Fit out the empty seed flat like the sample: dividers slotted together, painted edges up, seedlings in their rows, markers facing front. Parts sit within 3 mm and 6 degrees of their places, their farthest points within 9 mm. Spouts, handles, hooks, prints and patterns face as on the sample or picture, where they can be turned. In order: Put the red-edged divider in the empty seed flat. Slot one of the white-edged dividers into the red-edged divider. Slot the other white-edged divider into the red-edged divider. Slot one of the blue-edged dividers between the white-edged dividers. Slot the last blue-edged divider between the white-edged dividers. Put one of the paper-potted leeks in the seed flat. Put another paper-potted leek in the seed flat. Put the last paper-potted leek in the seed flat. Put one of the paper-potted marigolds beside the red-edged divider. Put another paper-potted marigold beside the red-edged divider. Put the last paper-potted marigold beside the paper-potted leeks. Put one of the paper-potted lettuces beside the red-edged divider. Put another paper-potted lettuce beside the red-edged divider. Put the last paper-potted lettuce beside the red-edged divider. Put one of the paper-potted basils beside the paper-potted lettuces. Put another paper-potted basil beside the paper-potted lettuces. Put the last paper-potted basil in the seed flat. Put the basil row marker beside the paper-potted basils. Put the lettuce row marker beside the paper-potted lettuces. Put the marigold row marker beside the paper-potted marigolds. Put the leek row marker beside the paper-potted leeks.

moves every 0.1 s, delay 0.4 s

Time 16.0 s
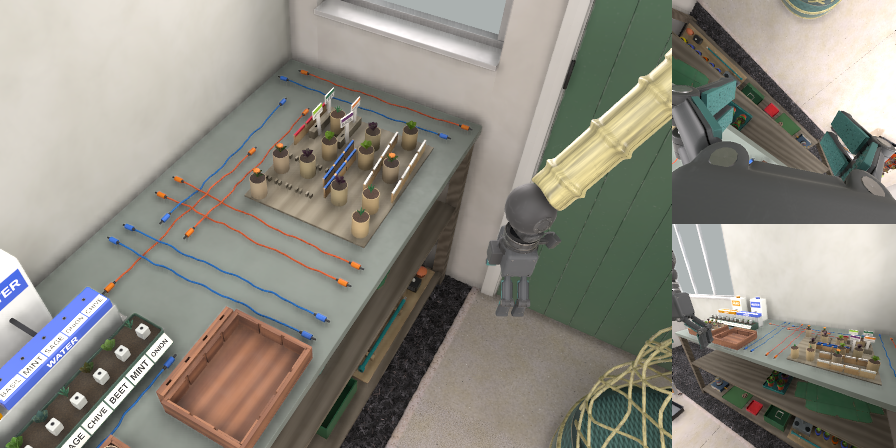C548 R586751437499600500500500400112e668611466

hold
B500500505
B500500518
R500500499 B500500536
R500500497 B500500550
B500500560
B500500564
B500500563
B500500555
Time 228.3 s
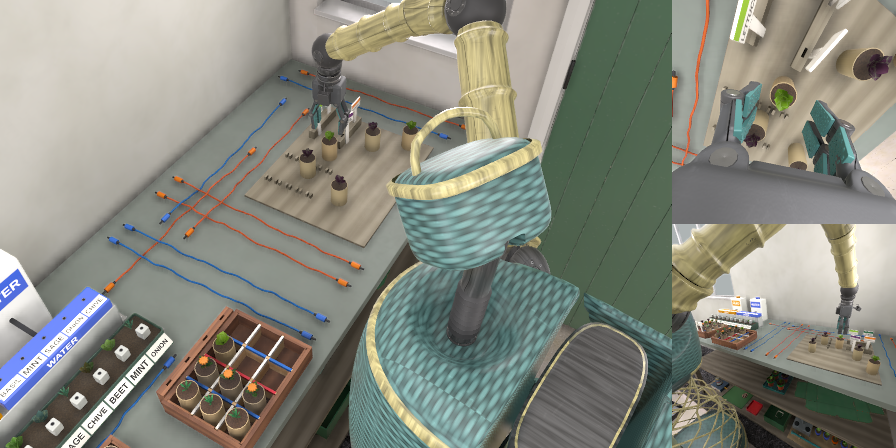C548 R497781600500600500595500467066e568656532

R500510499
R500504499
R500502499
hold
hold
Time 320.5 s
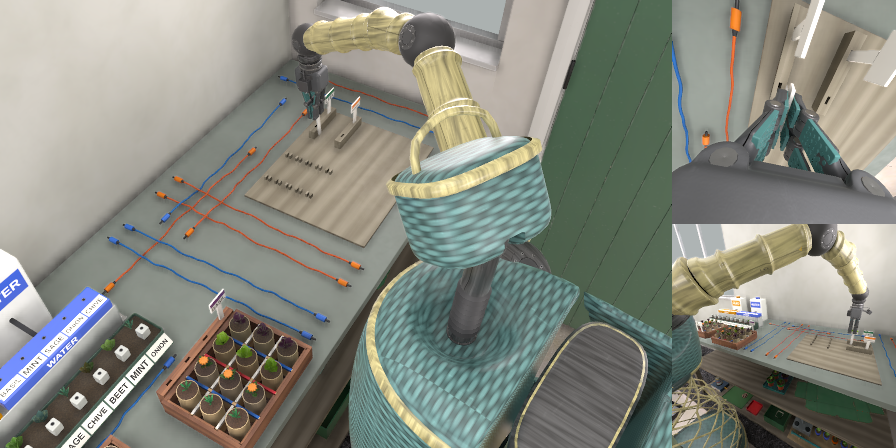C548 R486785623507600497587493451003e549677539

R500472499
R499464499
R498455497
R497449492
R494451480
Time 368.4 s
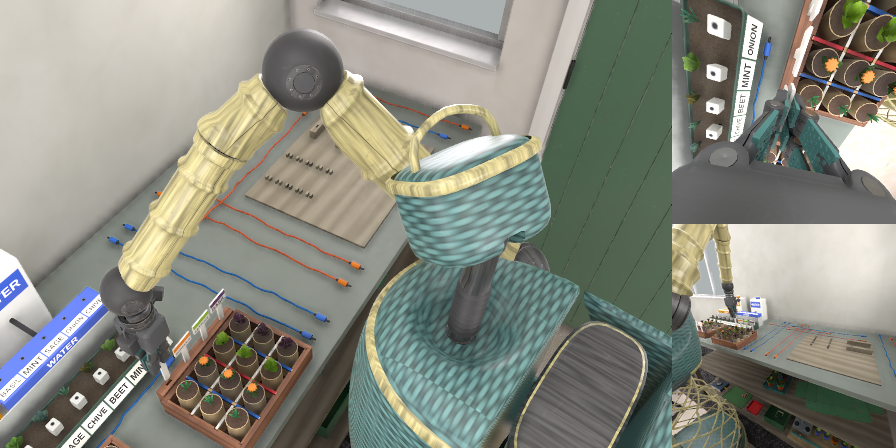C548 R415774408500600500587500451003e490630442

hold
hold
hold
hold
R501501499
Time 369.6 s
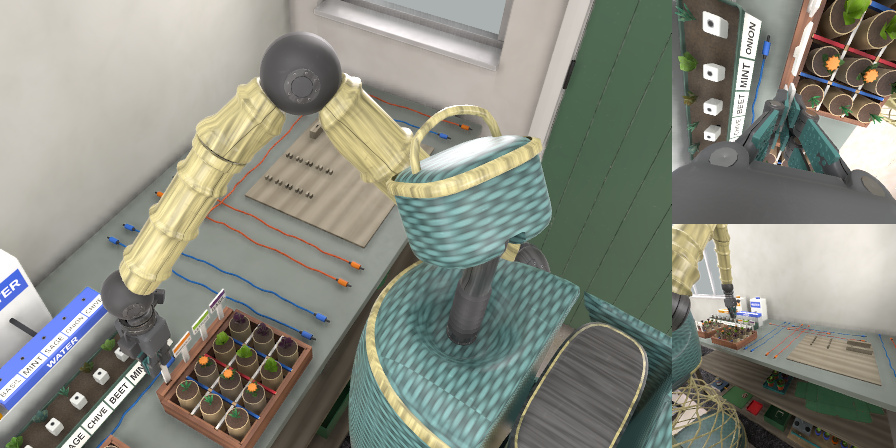C548 R415775408500600500587500451003e490630441

R500505500e497505505
R500505500500500500500e497505506
R500506500e497504504
R500505500e497503501
R500505499
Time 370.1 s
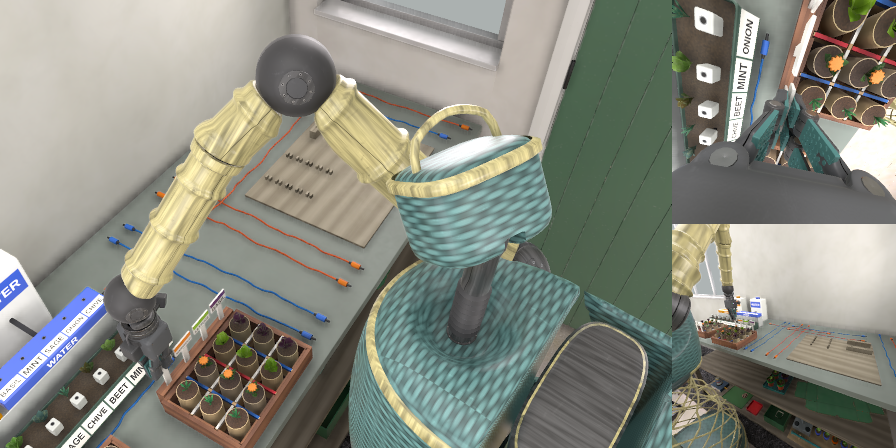C548 R415778408500600500587500450003e488633443

R500506499
R500505500
hold
hold
R500500500
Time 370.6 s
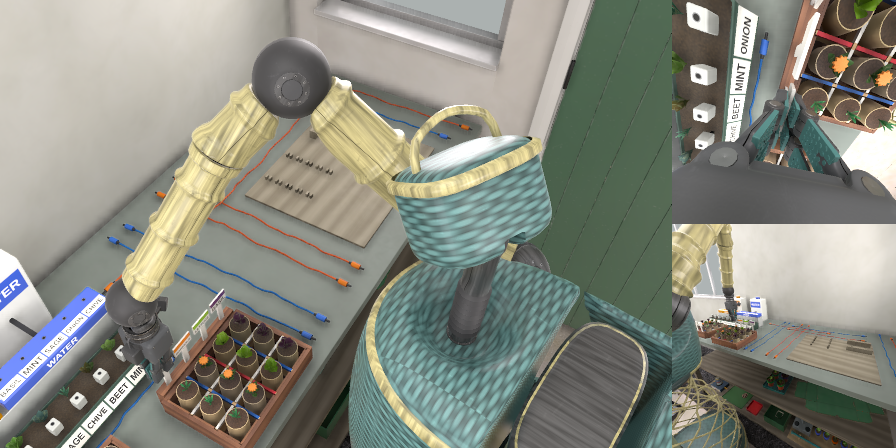C548 R415781407500600500587500450003e486635444

hold
hold
hold
R500500500500500500540
R500500500500500500540
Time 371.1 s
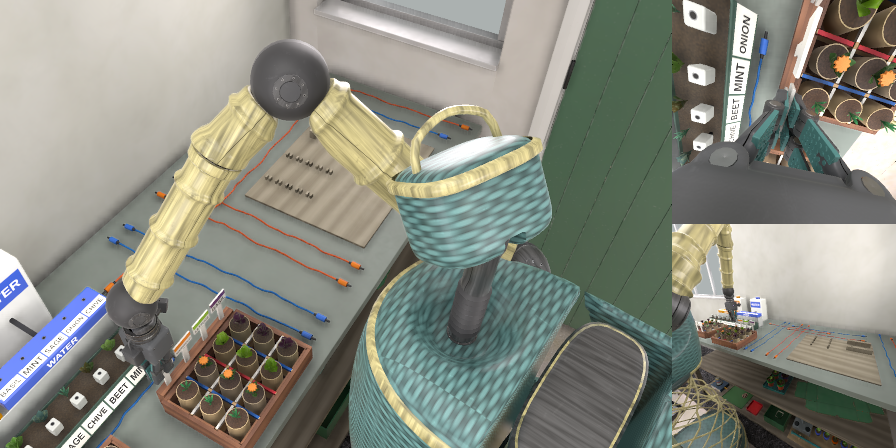C548 R415782408500600500587500450003e486635444

R500500500500500500540
R500500500500500500519
hold
hold
hold
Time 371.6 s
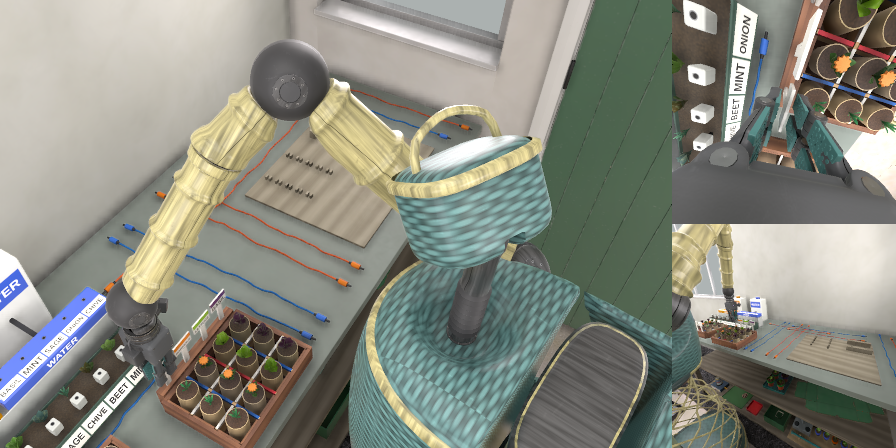C548 R415782408500600500587500450045e486635444

hold
R500499500
R500496500
R501493500
R501488500
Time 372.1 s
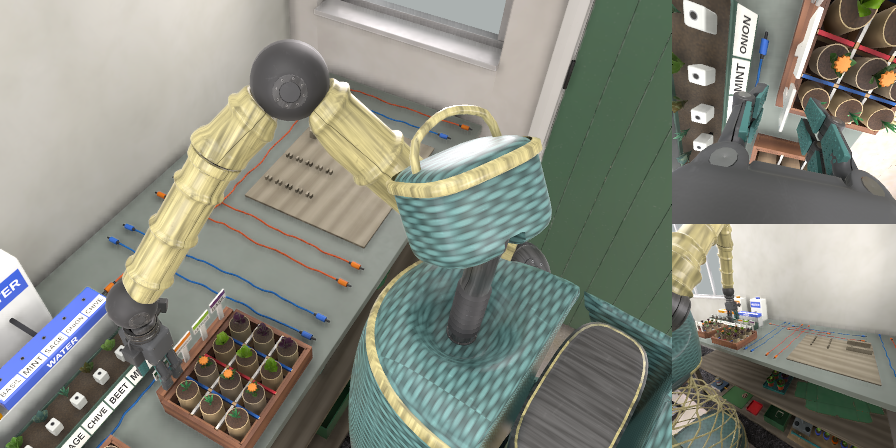C548 R415782408500600500587500450050e486635444

R500484500
R500480500
R500477501
R500470503
R500464507
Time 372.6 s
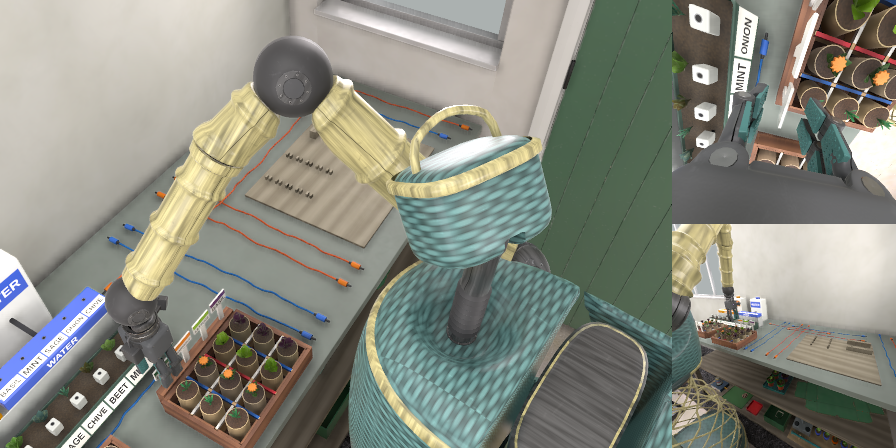C548 R415778408500600500587500451050e489632445

R500463514
R500466518
R499472517
R500479513
R500487508
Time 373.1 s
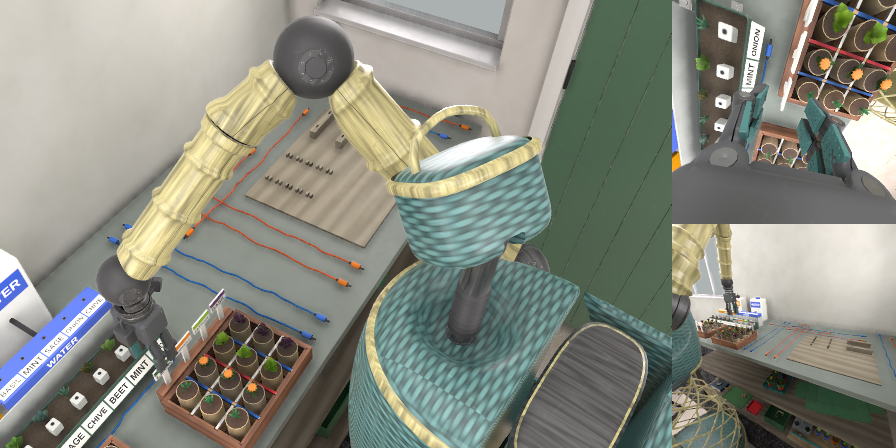C548 R415762410499600500587501451050e498625450

R499492505
hold
R500499501
hold
hold
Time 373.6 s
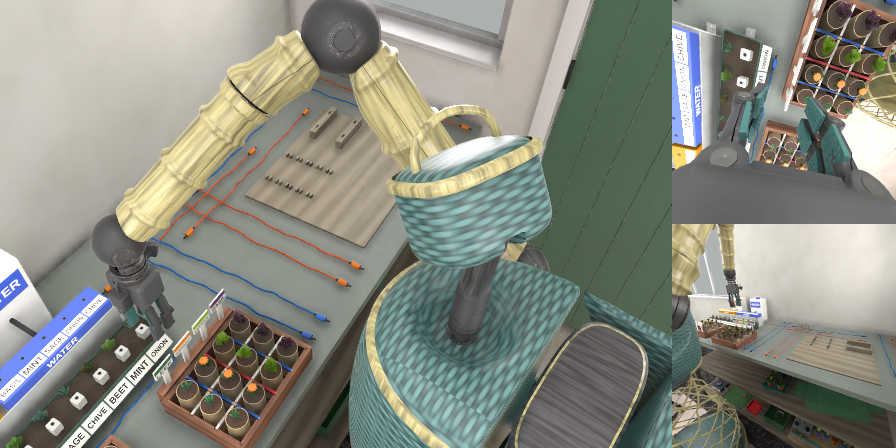C548 R415750417500600500587500451050e505621455

hold
hold
hold
hold
hold
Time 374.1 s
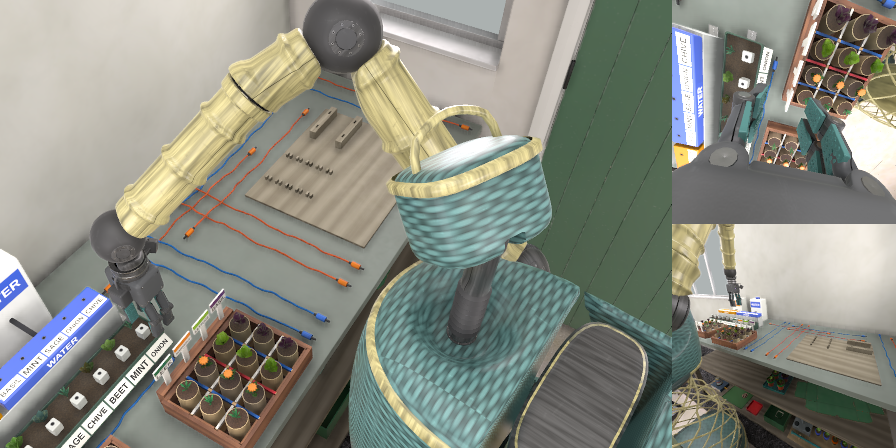C548 R415749418500600500587500451050e505621455

hold
hold
hold
hold
hold
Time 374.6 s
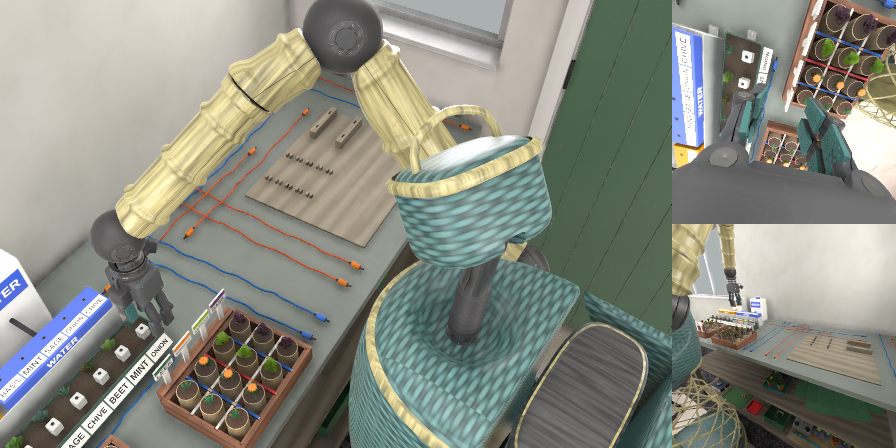C548 R415749418500600500587500451050e505621455

done
